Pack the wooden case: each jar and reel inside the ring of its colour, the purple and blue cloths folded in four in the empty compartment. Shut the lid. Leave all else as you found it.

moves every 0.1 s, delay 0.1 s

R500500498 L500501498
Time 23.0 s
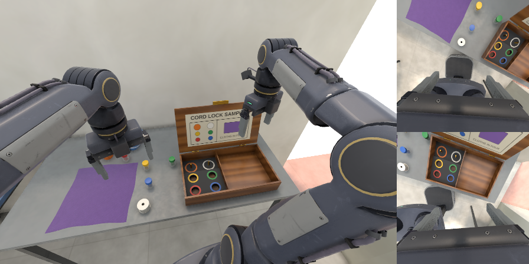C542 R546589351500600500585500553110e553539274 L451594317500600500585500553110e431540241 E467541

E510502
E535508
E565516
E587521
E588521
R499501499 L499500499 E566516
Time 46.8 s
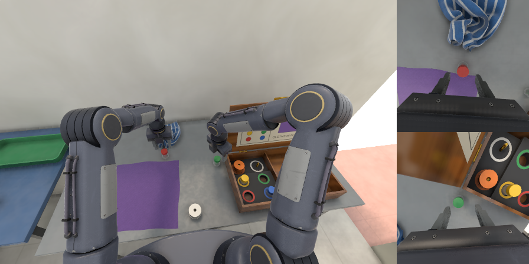C548 R523665360512599509561500421058e558556312 L453668374500600500599500513058e440567310 E492547

L501500498
hold
hold
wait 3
R501501499 L501501499
hold
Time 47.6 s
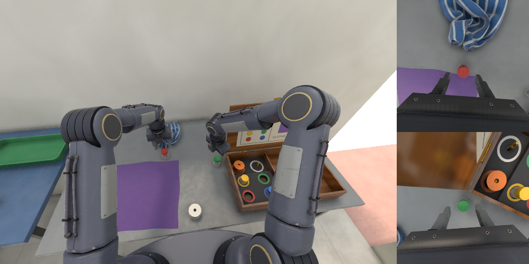C548 R523668363511599509561500421058e557559315 L453668374500600500599500513058e440567310 E492547

hold
hold
R500513499 L500513499
R499526499 L500525500
R499534499 L500533499500499500500
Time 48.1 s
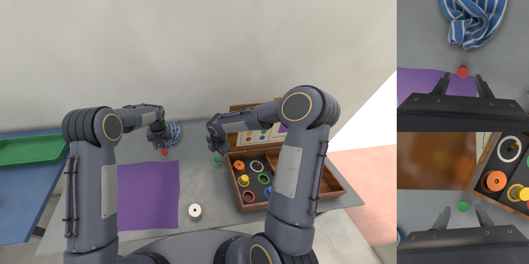C548 R523669363511599509561500421058e557559316 L454670375500600500599500513058e441568311 E492547

R499529499500500500500 L500528500
R500519498 L500518498
hold
L500501499
R500500499500500500469 L500501499500500500469
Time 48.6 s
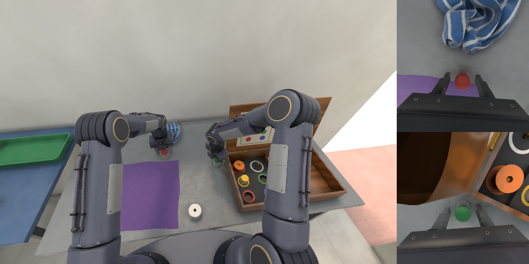C548 R523681363511599509561500421058e554565321 L454681374500600500599500513058e441573314 E492547

hold
L500500499
hold
hold
hold
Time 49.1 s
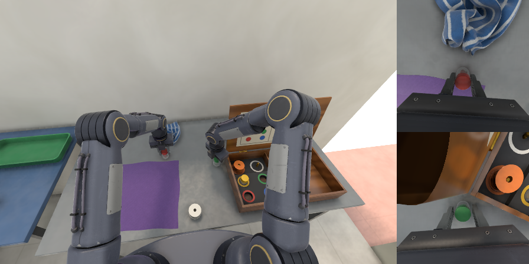C548 R523681363511599508561500421036e554565321 L454681374500600500599500513033e441573314 E492547

hold
hold
R500488499 L500487499
R500474499 L500471499
R499458499e513482481 L503456497
R500451496 L509451493
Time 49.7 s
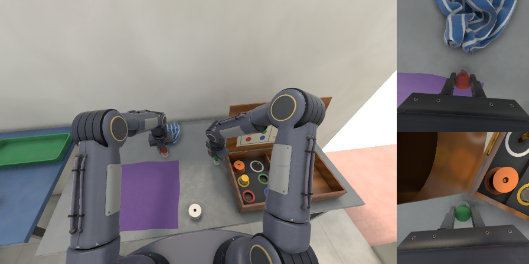C548 R523676363511599509561500421033e555562318 L454675374500600500599500513033e441570312 E492547

R504458484 L525464485
R510470471 L540480477
R525486470500495500500 L549494472
R540495476499490500500 L551497470
R551500483499486500500 L551499470
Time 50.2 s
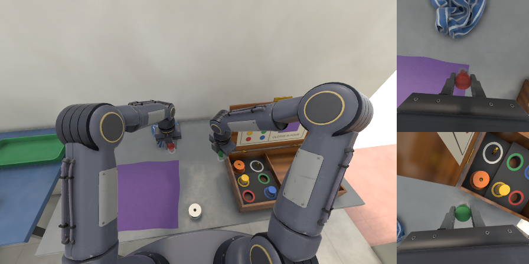C548 R528657354511599509563501422033e563551304 L468660366500600500599500513033e447559304 E492547

R554500488500485500500 L551498470
R555500491500486500500 L551499470
R554500491500486500500 L551498470
R554500491500485499500 L551499470
R554500491500485499500 L551498471
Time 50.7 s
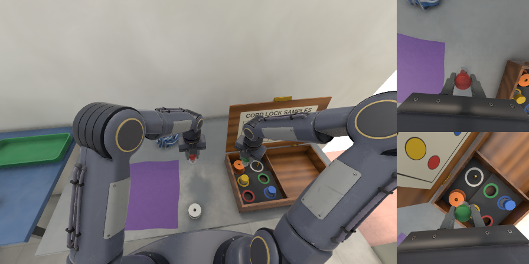C548 R555657348508599511580500440033e575547289 L494659351500600500599500513033e460555297 E492547

R554500491500485500500 L550499471
R553499491500485500500 L549498471
R555499490500485499500 L551498470
R555499491501485499500e513502486 L551498470
R555500491500485499500 L551499469
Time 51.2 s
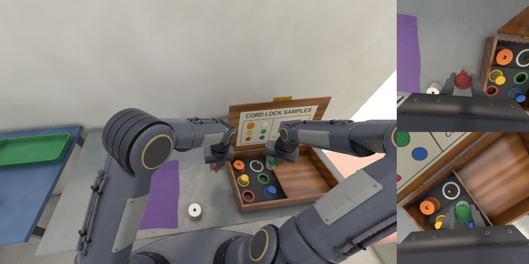C548 R583657343505599513593500463033e582545279 L520657337500600500599500513033e475555291 E492547

R555500491500485500500 L551499470
R553500490500485500500 L551499470
R553500490500485499500 L548501472
R554500490500485499500 L538513477
R554499491500485500500 L526528484
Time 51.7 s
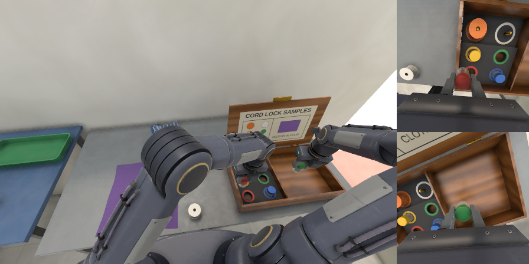C548 R610657339501599514599500488033e588548275 L546657322500600500599500513033e490560284 E492547

R548500492500486500500 L512535492
R543499492500487499500 L503532497
R530500494501491499500 L498519499
R519500495501495499500
R507500497500498500500 L499501499
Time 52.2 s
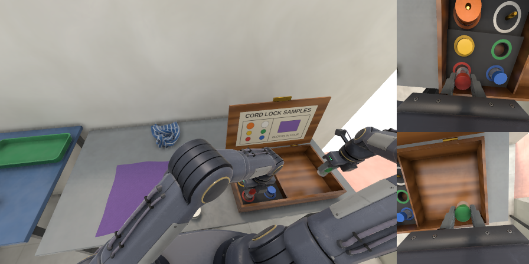C548 R634656335498599514599500511033e597555274 L553671317500600500599500513033e498568284 E492547

hold
R499500500
hold
hold
hold
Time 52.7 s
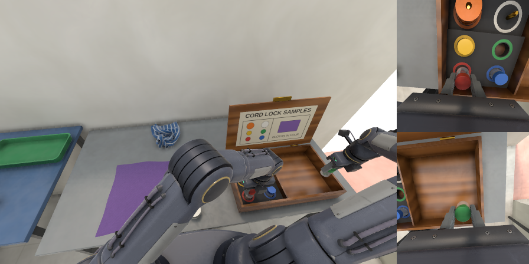C548 R636656335498599514599500512033e598555274 L553671318500600500599500513033e498568284 E492547

hold
R498500499
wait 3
L498507499
L497515498
L497519498
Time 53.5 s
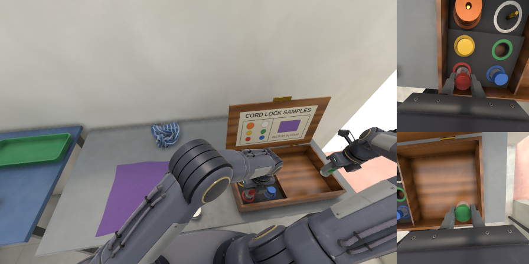C548 R636656335498599514599500512033e598555274 L553672318500600500599500513033e498568284 E492547

L498517499501501500510
L499512499501501500509
L499505499500500500500
hold
hold
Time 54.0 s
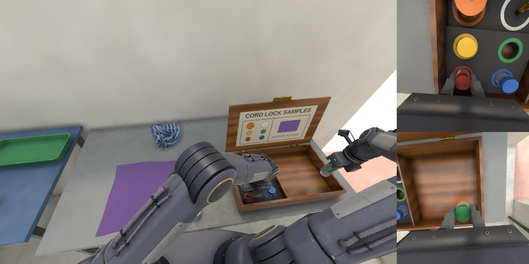C548 R636656335498599514599500512033e598555274 L553678317500600500599500513035e500571285 E492547

hold
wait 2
R490500499 L500487499
R479500500 L498473499
R465499501 L490463497502499500500
R455500501 L478465494504498501500
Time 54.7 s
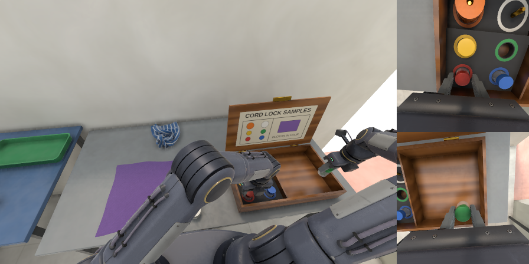C548 R632657335498599514599500512033e596554274 L552673317500600500599500513042e498568284 E492547

R447500501e484487494 L463475490506497502500
R446500501 L451491488508497502500
R447500502 L445500488509496502500
R447500503 L445500487509495502500
R448500502 L445500487509495502500
